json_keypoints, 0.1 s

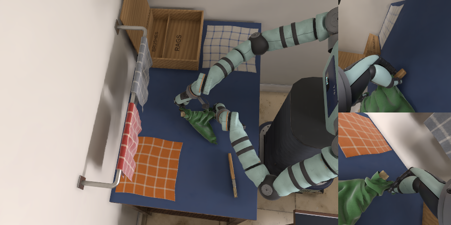R 644 5 66, -1 0 -100, 98 17 -1, 0, tips 8 40 104, 17 32 101, 1 48 108. L 494 19 23, 30 4 -95, -15 99 0, 10, tips 12 -29 105, 14 -51 105, 4 -51 106. Base. Camera 519 560 1364, 13 -37 -92, -99 -12 -9
{"right": {"points": [644.7, 5.4, 186.3, 634.1, 3.6, 66.4, 653.8, 7.0, 66.2], "thumb": [8.4, 40.1, 104.0], "index": [16.8, 32.4, 101.3], "middle": [1.0, 47.8, 108.2]}, "left": {"points": [458.0, 13.2, 137.0, 492.1, 33.2, 22.8, 496.5, 3.9, 22.8], "thumb": [11.6, -28.7, 104.6], "index": [13.7, -50.7, 105.3], "middle": [4.0, -51.2, 105.6]}, "base": [0.0, 0.0, 0.000]}

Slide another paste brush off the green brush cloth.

{"right": {"points": [648.4, 7.5, 187.2, 638.4, 5.6, 67.2, 658.1, 9.1, 67.2], "thumb": [16.4, 69.9, 87.8], "index": [14.9, 21.2, 94.1], "middle": [4.0, 30.4, 98.6]}, "left": {"points": [455.0, 12.7, 137.3, 489.8, 27.9, 23.1, 492.8, 8.1, 23.1], "thumb": [16.6, -58.8, 89.6], "index": [17.0, -30.1, 96.5], "middle": [4.3, -39.8, 100.5]}, "base": [0.0, 0.1, 0.000]}
